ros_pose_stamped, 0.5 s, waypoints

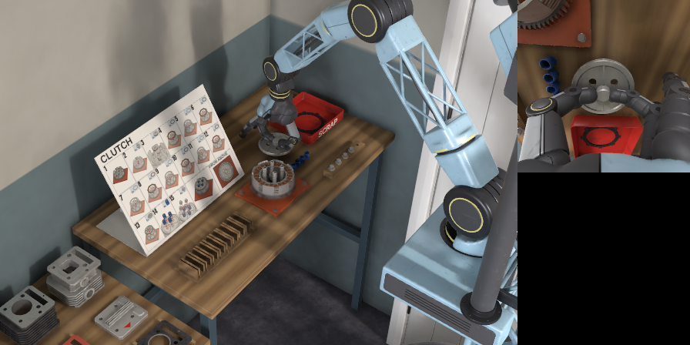R 755 -116 37, 4 0 -100, 100 4 4, 17, tips 0 -22 157, 30 105 172, 0 18 159, -30 104 172. Base. Camera -359 1367 1486, 48 -60 -65, -78 -63 1
pose: {position: {x: 0.7547, y: -0.1164, z: 0.0368}, orientation: {x: 0.692, y: 0.722, z: 0.015, w: 0.014}}
gripper: {position: 0.0170}
thumb: {thumb_x: 0.0000, thumb_y: -0.0220, thumb_z: 0.1566}
index: {index_x: 0.0303, index_y: 0.1045, index_z: 0.1718}
middle: {middle_x: 0.0000, middle_y: 0.0183, middle_z: 0.1595}
ring: {ring_x: -0.0303, ring_y: 0.1043, ring_z: 0.1719}
base: {forward: 0.0000, left: 0.0000, turn_left: 0.000}

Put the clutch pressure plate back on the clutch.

pose: {position: {x: 0.7412, y: -0.0978, z: 0.0838}, orientation: {x: 0.793, y: 0.609, z: 0.012, w: 0.013}}
gripper: {position: 0.0026}
thumb: {thumb_x: 0.0000, thumb_y: -0.0069, thumb_z: 0.1482}
index: {index_x: 0.0303, index_y: 0.0993, index_z: 0.1750}
middle: {middle_x: 0.0000, middle_y: -0.0073, middle_z: 0.1431}
ring: {ring_x: -0.0303, ring_y: 0.0992, ring_z: 0.1750}
base: {forward: -0.0002, left: 0.0000, turn_left: -0.001}
